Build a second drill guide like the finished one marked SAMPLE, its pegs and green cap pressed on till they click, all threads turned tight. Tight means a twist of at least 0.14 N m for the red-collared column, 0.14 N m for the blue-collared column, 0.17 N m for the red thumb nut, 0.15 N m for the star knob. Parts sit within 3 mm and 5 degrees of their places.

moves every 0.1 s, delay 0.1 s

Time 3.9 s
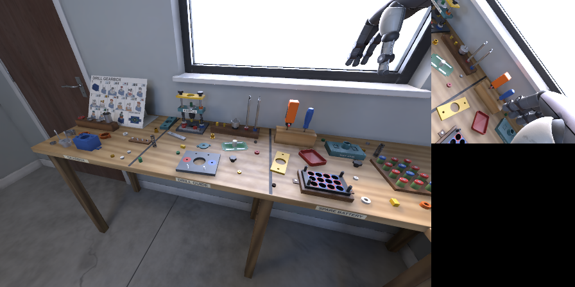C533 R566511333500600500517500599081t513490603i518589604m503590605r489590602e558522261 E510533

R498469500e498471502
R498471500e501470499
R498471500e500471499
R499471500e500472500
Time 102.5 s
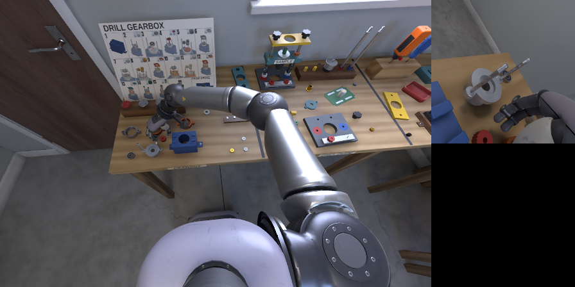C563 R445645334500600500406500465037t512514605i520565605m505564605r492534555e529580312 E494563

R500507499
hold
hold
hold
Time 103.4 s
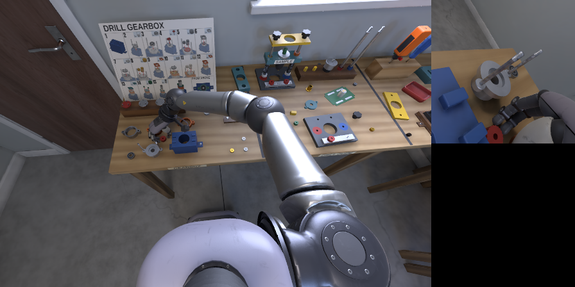C563 R445649334500600500406500465028t512519605i520560605m505560605r492534555e528583312 E494563

Rt500504500i500495500m500495500
Rt500504500i500495500m500495500
Rt500504500i500495500m500495500
Rt500499500i499500500m500495500
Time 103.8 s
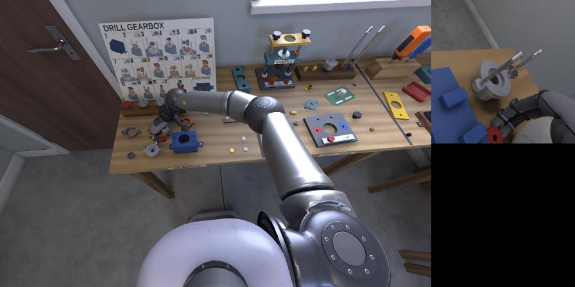C563 R445649334500600500406500465019t513523605i520555605m505554605r492534555e528583312 E494563

Rt500505498i499499499m500499499
R499498499500499500500t501508498i499498499m500499499r500500498
R500488499500497500500t501508498m500500499
R500476499500493500500t501505499m500498499r500500497
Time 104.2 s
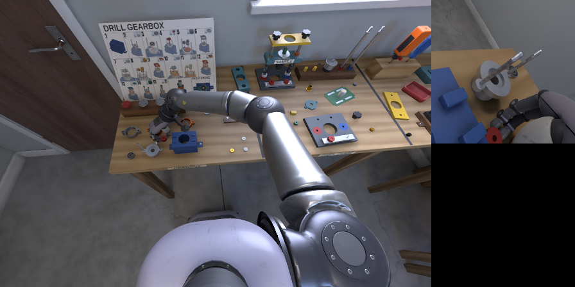C563 R445649334500600500406500465018t512523604i520555605m505553605r492534555e528583312 E494563

R503463499500483500500
R507457498500473500500t500504499r500501498
R514456498500464500500
R520460497500459500500
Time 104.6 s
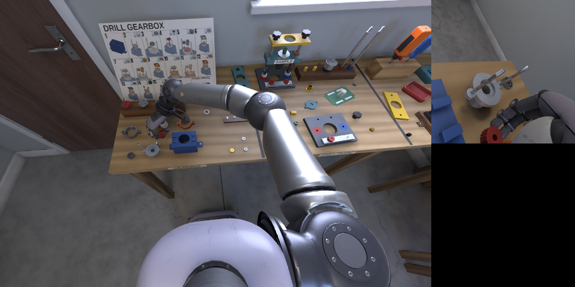C563 R446640334500600500412500452018t513524604i520555605m505554605r492534552e527579313 E494563

R527466497500457500500t500505499i500496499
R531472496500455500500t501506499m500497499r500500499
R534480496500454500500
R535485496500453500500
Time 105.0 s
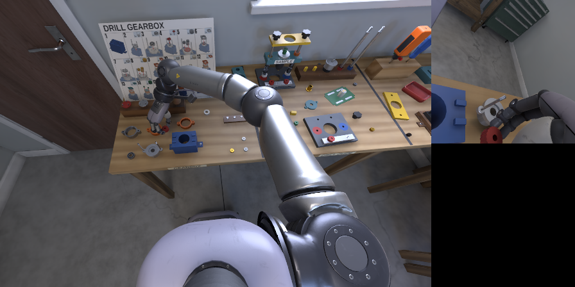C563 R453629333500600501443501418017t512524604i520554605m505553605r492535551e524575312 E494563

R536491495499453499500r500501499
R536495496500453499500
R536498496500452499500
R535500496500452499500e502487501
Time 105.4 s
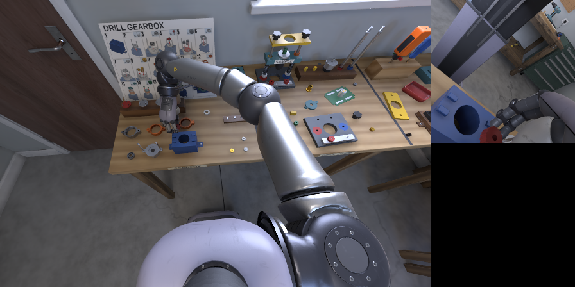C563 R464625332499600501491501400017t513524605i521554605m505553605r492535550e522572312 E494563

R534502496500452499500
R533502496500452499500
R533503496500452499500e505465499
R533503496500452499500e505456497
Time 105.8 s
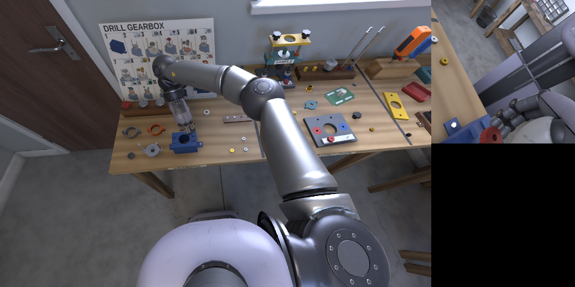C563 R475626331500600501542501409017t513524605i521554605m505553605r492536550e524569313 E494563

R534503496499452499500e507456496
R534503496499452499500e514467497
R534503496499451499500e520475498
R533503496499451500500e525476497
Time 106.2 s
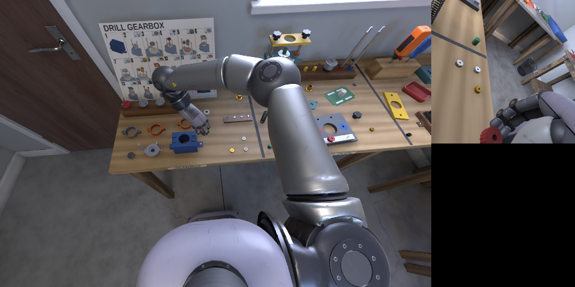C563 R486627330500600501582501443017t513524605i521554605m505553605r492536550e526556312 E494563

R532503496500451500500e528479497
R532503496500452500500e530480496
R532503496500452500500
R532503496500452499500
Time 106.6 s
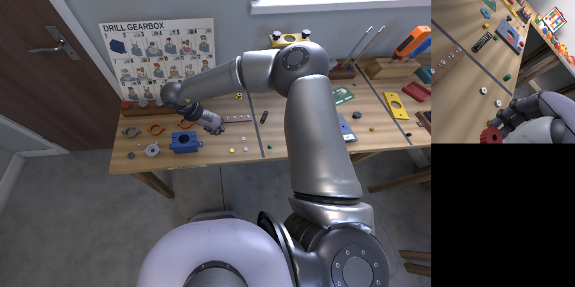C563 R496628329500600500600500494017t513524605i521554605m505553605r492536550e535549311 E494563

R532503496500452499500
R532503496500452499500
R533504495500452500500
R534504495500452500500
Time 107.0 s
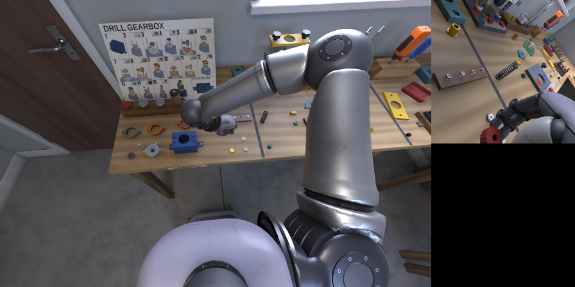C563 R507629329500600500589500545017t513524605i521554605m505553605r492536550e546543308 E494563

R534504495500453500500
R534503495500453499500
R535503495500453499500e566498463
R536503495500453500500e570502454
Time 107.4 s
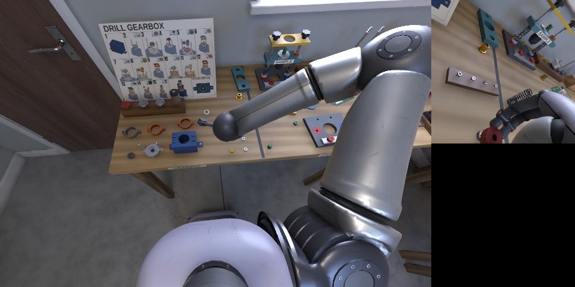C563 R518631328500600500555500584017t513524605i521554605m505553605r492536550e563539302 E494563

R538504495500454500500e571507445
R540504494500454500500e564507438
R541505494500455500500
R541505494501456500500
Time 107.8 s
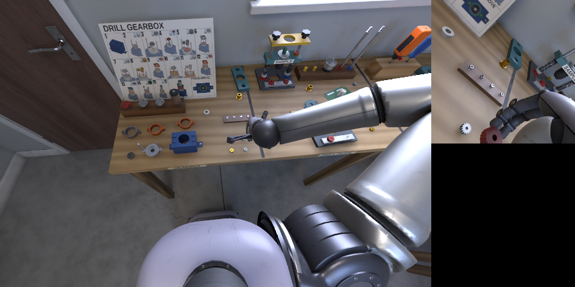C563 R530632327500600500507500600017t513524605i521554605m505553605r492536550e585540286 E494563

R541506494501460500500
R540505495501466500500
R530503495500476500500
hold
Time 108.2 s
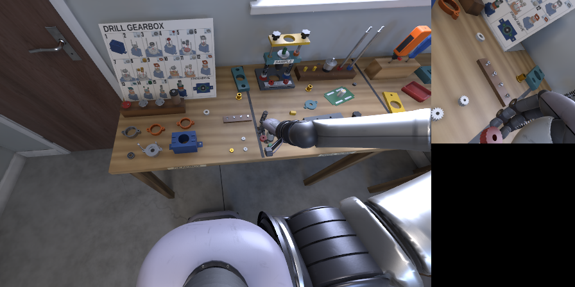C563 R542634326499600501467499594017t513524605i521554605m505553605r492536550e594538270 E494563

R507500498
hold
R500500500
hold
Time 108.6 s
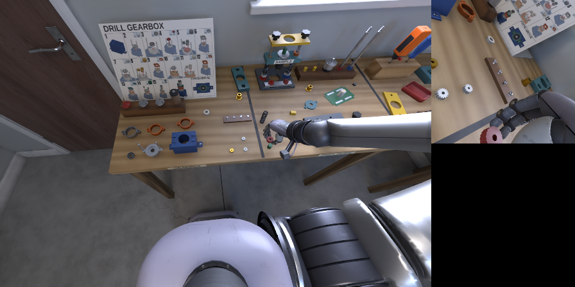C563 R548634325499600500452499588017t513524605i521554605m505553605r492536550e593535267 E494563

hold
hold
hold
R498500500
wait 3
Rt502506499i499496499 B500499500
B500494500
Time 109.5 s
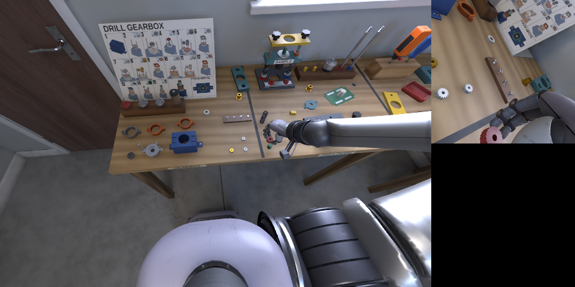C563 R548635325499600500452499588017t513524605i521554605m505553605r492536550e593535268 E494563

B500484500
B500472500
R503500500500500500500 B500461500
B500452500
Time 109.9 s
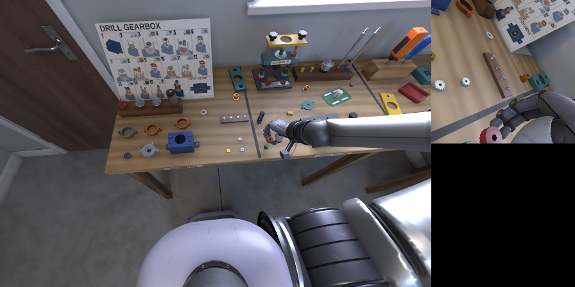C563 R549634325500600500452500588017t514524605i520554605m505553605r492536550e595535268 E494563

B500445500
R500500500 B500439500
B500435499
B500433499
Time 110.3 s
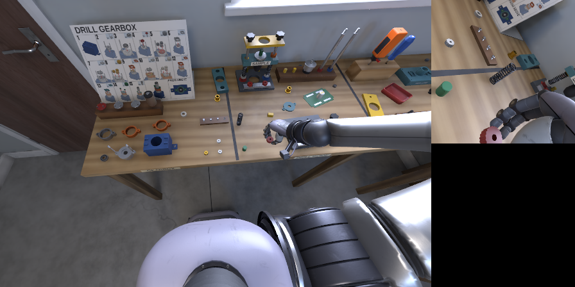C563 R548634325500600500452500588017t514524605i520554605m505553605r492536550e594535268 E494563

B500434500
B500436500
B500441500
Rt500506498i499496499 B500447500
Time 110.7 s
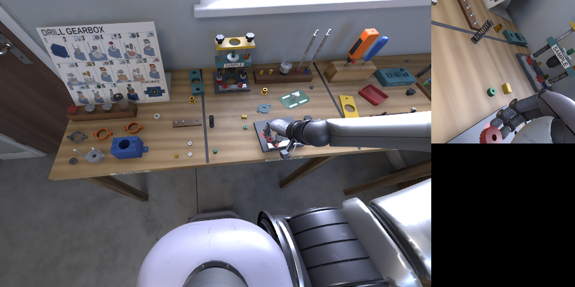C563 R548635325500600500452500588017t514524605i520554605m505553605r492536550e593535268 E494563

B500455500
B500464499
B500476500
B500487500
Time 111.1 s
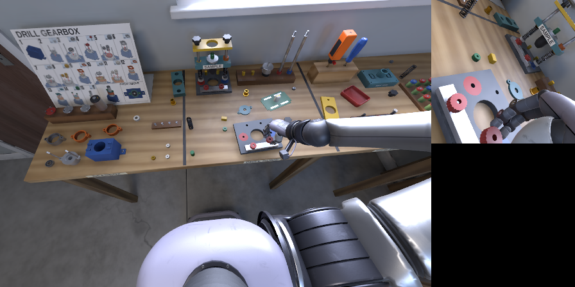C563 R547635325499600500452500588017t513524604i520554605m505553605r492536550e592535268 E494563

hold
hold
hold
hold
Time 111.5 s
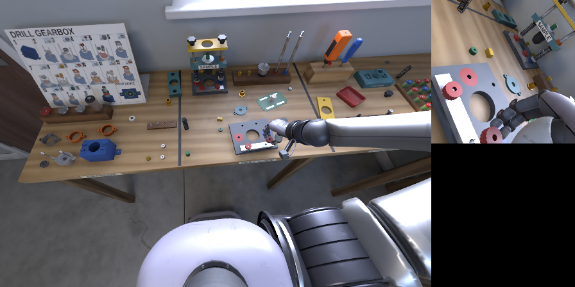C563 R548635325500600500452500588017t513524604i520554605m505553605r492536550e593535268 E494563

hold
R500507500
R498512500
R498512500
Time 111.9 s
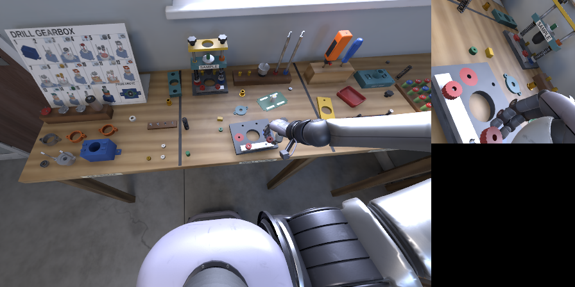C563 R548635325500600500452500588017t513524604i520554605m505553605r492536550e593536268 E494563

hold
hold
hold
hold
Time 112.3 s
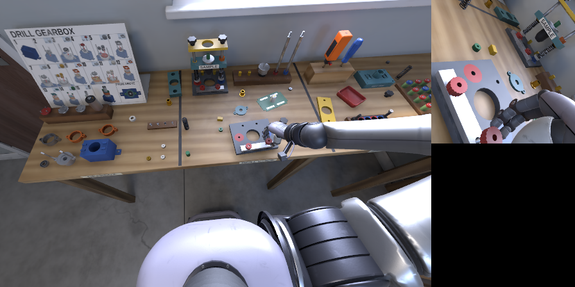C563 R548638325500600500452500588017t513524604i520554605m505553605r492536550e595539269 E494563

R499502500499500500500t499506499
R498504500499500501500
R498506500
R497506500499500501500
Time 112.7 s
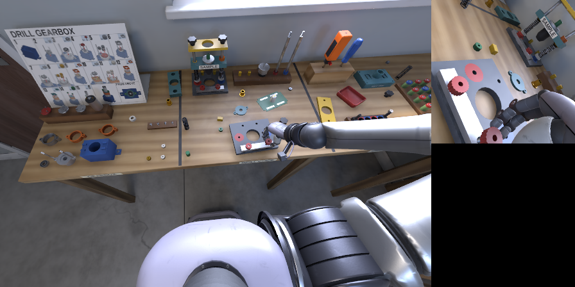C563 R548639325499600499452500588017t512524604i520554605m505553605r492536550e595539269 E494563

R498507500
R499508500t501505499i499497499m500499499
R499506500
Rr500499501
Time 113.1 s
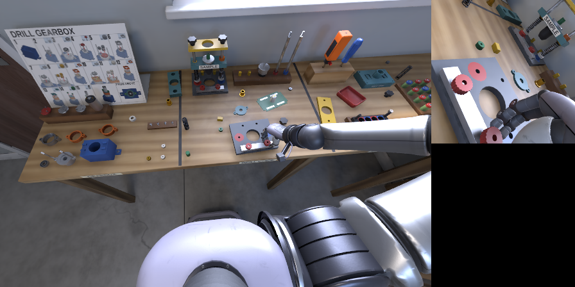C563 R547641325499600499452501588017t512524604i520554605m505553605r492536550e595542270 E494563

Rm500499500
hold
Rt502506499m500498500
hold
R499501500500502500500t502508498i500495499m500497499r500500499
R499501500500514500500t502512497i499493499m500495499r500501498
R499501500500530500500t502513496i499493498m500495498
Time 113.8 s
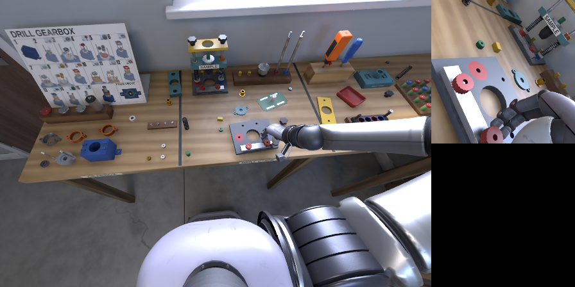C563 R547642325499600499453500588016t512524604i520554605m505553605r492535550e596543271 E494563

R499501500500548500500r500501498e517540492
R500501499500562500500e507537510
R501500499500571500500r500501498e490523534
R500500499500576500500
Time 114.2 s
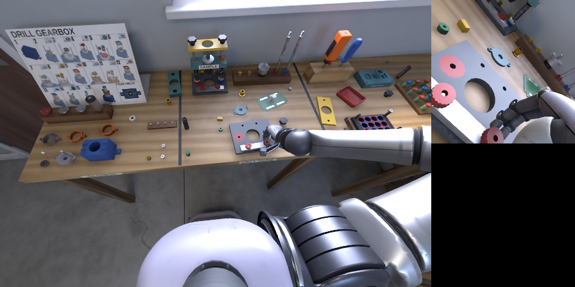C563 R547642326498600499502501600016t511524604i519553605m505552605r492536548e599551270 E494563

R499500499501578500500
R498500500501579499500
R498500500501579499500
R498500500500580499500
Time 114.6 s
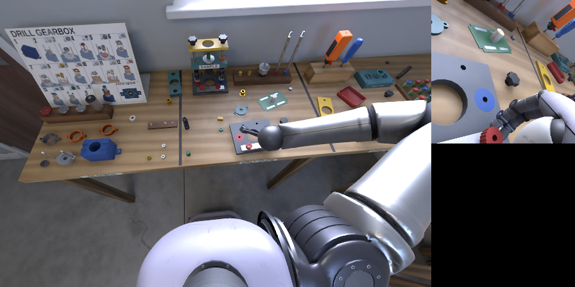C563 R548642325498600501576501565016t511523604i519552605m505551604r492536547e590553287 E494563

R498500499500580499500t505515496m500498499
R498500499500580499500
R498500500500579499500e486517515
R498500500500579499500
